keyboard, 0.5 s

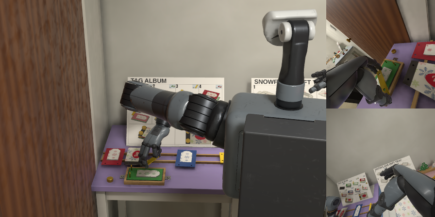R 497 574 1427, -80 50 33, 39 1 92, 96, tips 17 -13 122, 29 106 123, 6 107 125, -18 107 121. L -55 924 1538, 0 100 -3, 57 2 82, 75, tips 17 -2 123, 28 -93 125, 6 -93 125, -14 -42 57. Base. Camera 1787, 0 42 91, 100 1 0

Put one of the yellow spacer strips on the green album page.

L> a36 s14 q18 x15
